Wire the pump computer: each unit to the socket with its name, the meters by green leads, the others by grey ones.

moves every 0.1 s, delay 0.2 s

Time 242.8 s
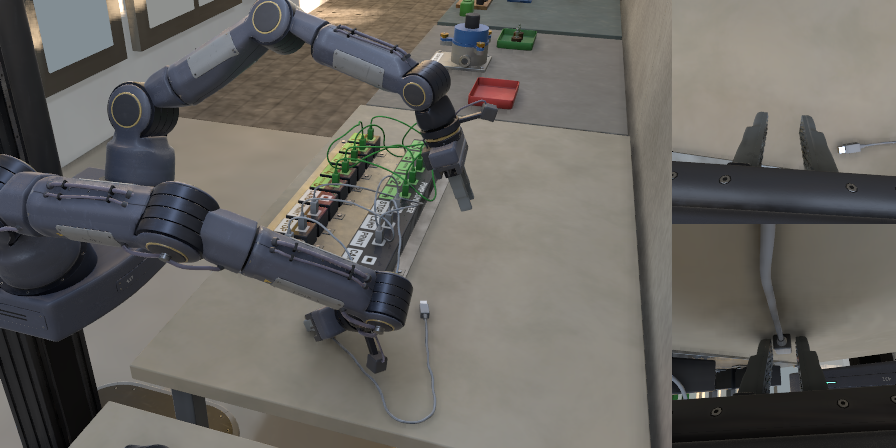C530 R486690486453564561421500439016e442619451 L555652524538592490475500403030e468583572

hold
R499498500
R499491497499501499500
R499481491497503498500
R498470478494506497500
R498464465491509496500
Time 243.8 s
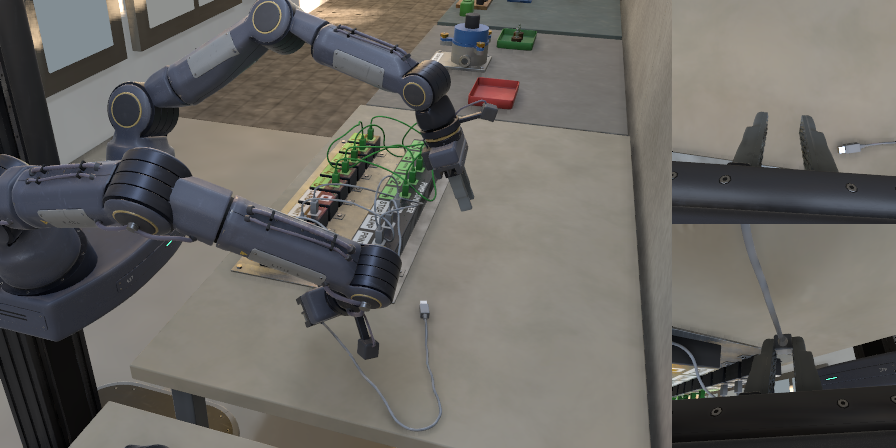C530 R486676472465574558414499450015e433602444 L555652524538592490475500403030e468583572

R497484452491510496500e483488487
R498489468493507497500e490493492
R499495485
hold
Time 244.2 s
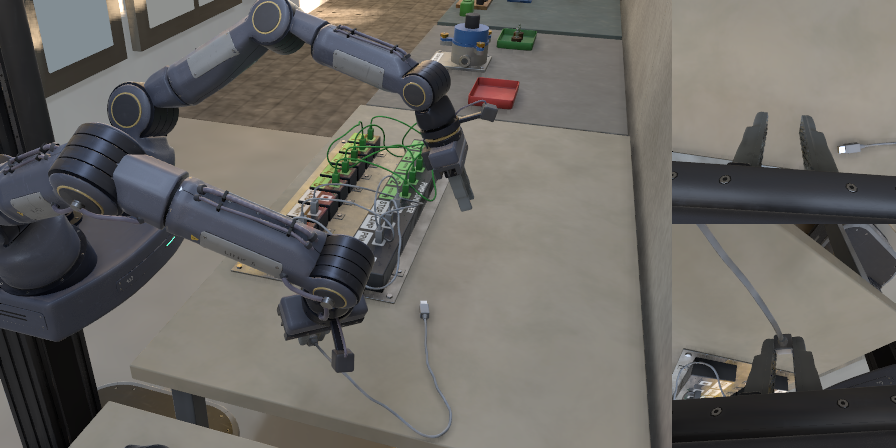C530 R485667447482585550406500466015e423592436 L555652523538592490475500403030e468583572

hold
hold
hold
hold
R499499502
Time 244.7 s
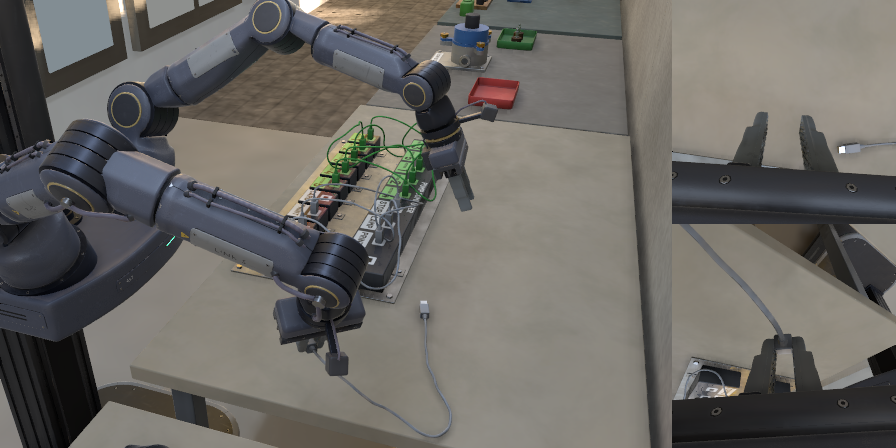C530 R485666443484587547405500468015e422591435 L555652523538592490475500403030e468583572

hold
R499499502
hold
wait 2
R497493494500504500500
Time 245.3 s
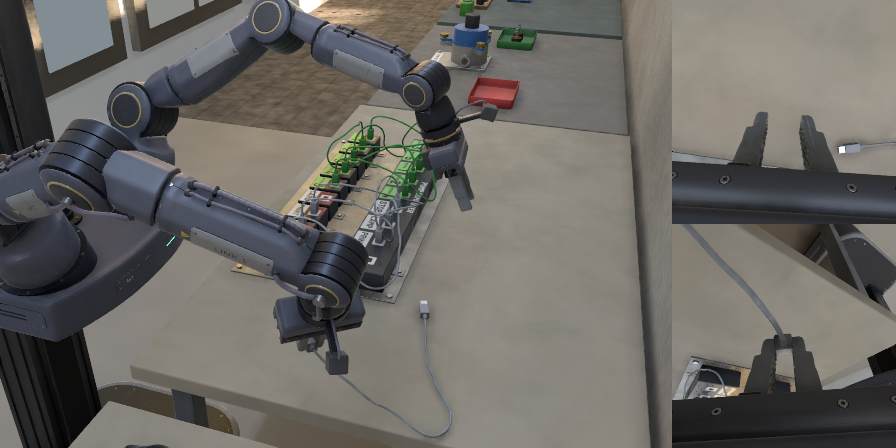C530 R485666444484587547405500468015e422591435 L555652523538592490475500403030e468583572

R495486486500508500500
R492477476500513500500
R490473471500516500500
R491475474500514499500
R493482481500510500500
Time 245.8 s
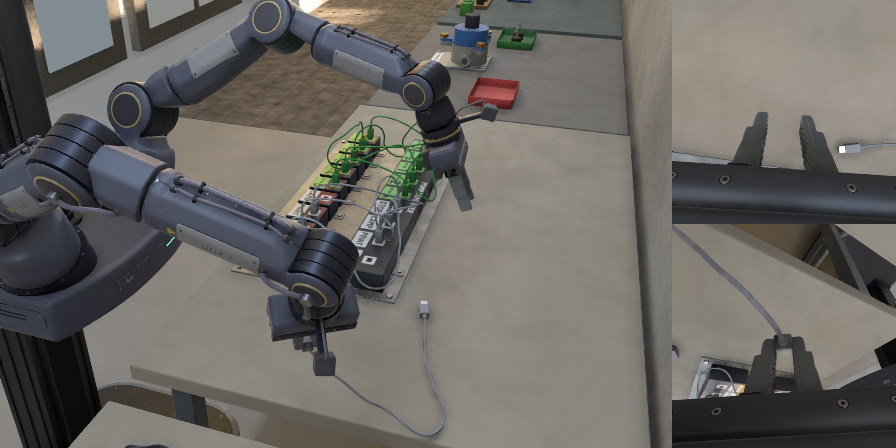C530 R484661438489587549402500478015e418588433 L555652523538592490475500403030e468583572

R496491491500505500500
hold
R499499501
hold
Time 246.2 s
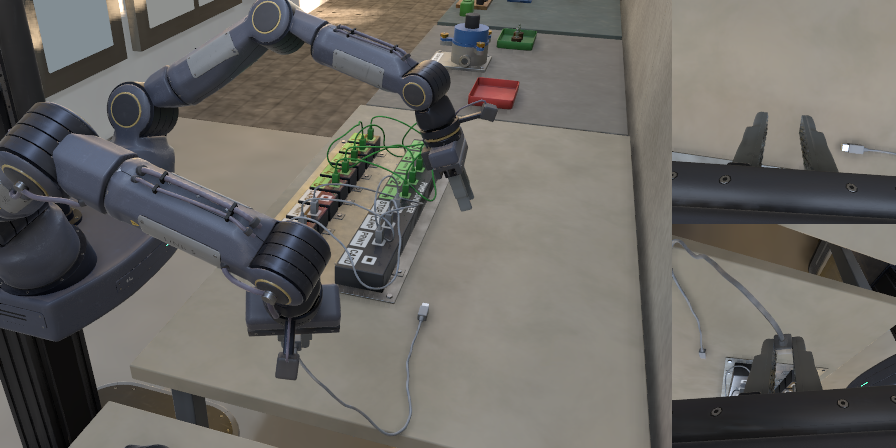C530 R481653430497587550400500494015e413584431 L555652523538592490475500403030e468583572

hold
hold
hold
hold
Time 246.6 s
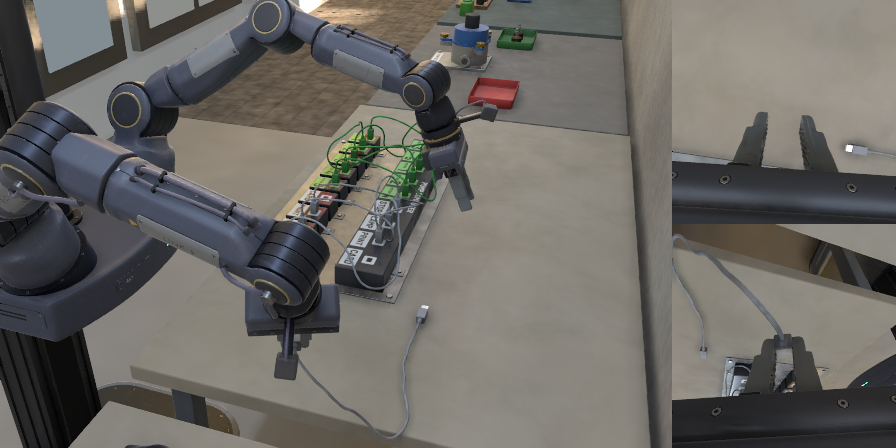C530 R481653430497587550400500494015e413584431 L555652523538592490475500403030e468583572

L495499494500506501500
L490499487499514501500
L483500476498525502500
L477502467497534502500
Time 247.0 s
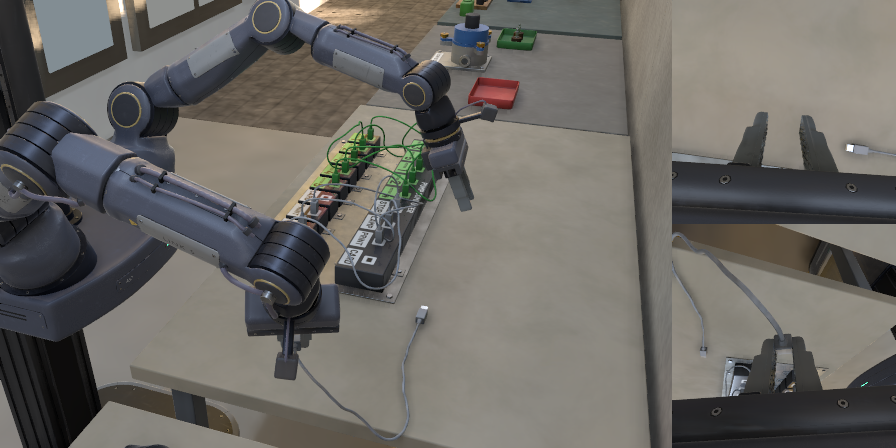C530 R481653430497587550400500494015e413584431 L554652523537592489472500404030e468583572

L475510464496539501500
L475520464494542500500
L478532469492542499500
L480541471490542497500
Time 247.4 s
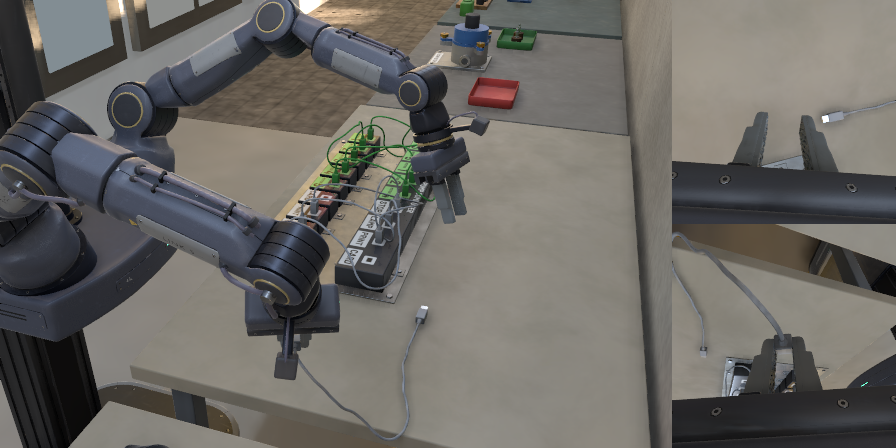C530 R481653430497587550400500494015e413584431 L548653512528592474439497421030e470586574

L480545473487541494500
L481542475486536492500
L486532482488526493500
L490521488492517494500
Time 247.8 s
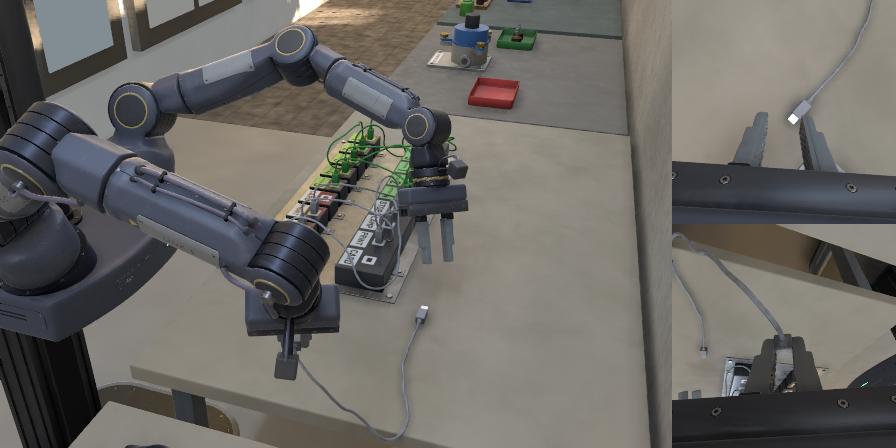C530 R481653430497587550400500494015e413584431 L538670497506586450403493477030e477602578

L495509494496509496500
hold
hold
hold
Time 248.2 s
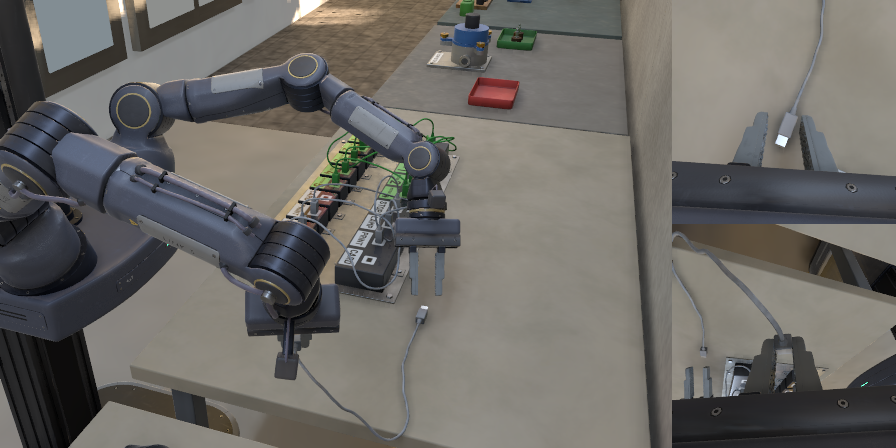C530 R481653430497587550400500494015e413584431 L534680491497579439400500505030e480614580

hold
hold
L499500502
hold
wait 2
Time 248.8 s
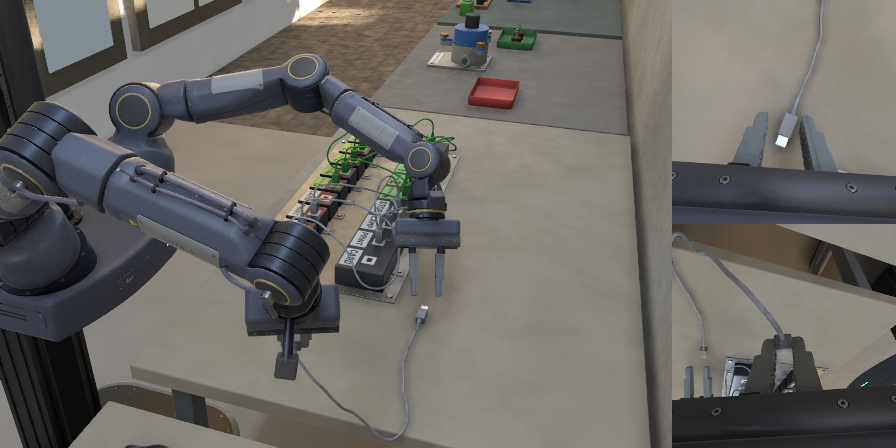C530 R481653430497587550400500494015e413584431 L534680491497579439400500505030e480614580

hold
R500499502 B500499500
R500499505 B500496500
R501499507 B500493500
R501499508 B500491500
R502499510 B500489500
